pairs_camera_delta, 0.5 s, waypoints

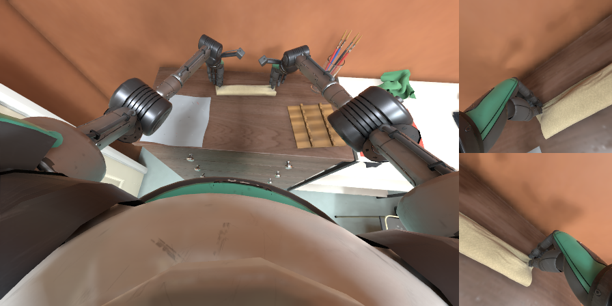R 204 -323 721, 0 44 90, 1 -90 44, 0, tips 15 39 126, 23 52 126, 4 51 127, -13 47 122, -28 49 109. L -45 -333 728, 0 54 84, -3 84 -54, 0, tips 15 -39 126, 22 -50 126, 4 -48 126, -13 -47 121, -28 -49 109. Base. Head 9 66. Camera 720, 0 -38 -92

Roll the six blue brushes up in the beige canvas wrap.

R: position x=+0 y=+0 z=+0 rotation rx=+0.4 ry=+0.6 rz=+1.5 thumb thumb_x=+1 thumb_y=+17 thumb_z=-5 index index_x=-2 index_y=-10 index_z=-3 middle middle_x=+0 middle_y=-6 middle_z=-3 ring ring_x=+0 ring_y=+0 ring_z=+0 little little_x=+0 little_y=+0 little_z=+0 | L: position x=+1 y=-9 z=+5 rotation rx=+2.6 ry=+0.7 rz=+1.6 thumb thumb_x=+1 thumb_y=-15 thumb_z=-5 index index_x=-1 index_y=+8 index_z=-3 middle middle_x=+1 middle_y=+3 middle_z=-2 ring ring_x=+0 ring_y=+0 ring_z=+0 little little_x=+0 little_y=+0 little_z=+0 | base forward=+0 left=+0 turn_left=+0.0 | head pan=-0.2 tilt=-0.1
